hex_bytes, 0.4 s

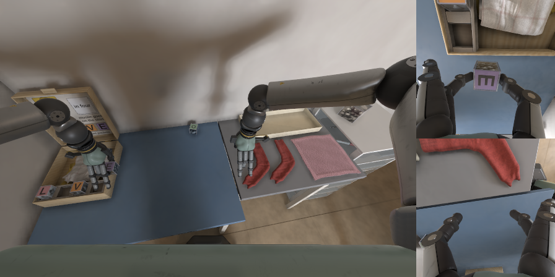R 138 597 369, -6 100 -3, 11 -3 -99, 90, tips 0 -54 145, 23 99 132, 0 53 146, -23 103 129. L -423 605 313, 0 100 -1, -7 1 100, 41, tips 0 31 144, 23 -90 139, 0 -27 146, -23 -88 141. Base. Head 0 52. Camera 1546, 0 79 61, 100 0 0

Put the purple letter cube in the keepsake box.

800800800800800800492800800800800800800800800800800800800A145E28607F27FA763CA7800800800800800800800800800800800800800800800800800
